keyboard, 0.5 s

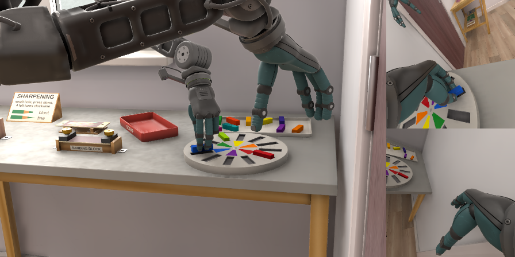R 137 212 727, 0 100 -1, 85 0 53, 96, tips 15 -12 123, 21 106 124, 4 106 125, -13 107 122. L 5 384 1120, -1 100 1, -26 -1 96, 11, tips 15 -34 125, 23 -60 126, 6 -60 126, -10 -42 59. Base. Camera 428, -1 30 96, 100 4 0

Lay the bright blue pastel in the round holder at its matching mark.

L> a1 f9 s1 thumb -1 8 2 index 1 -4 1 middle 0 -4 1
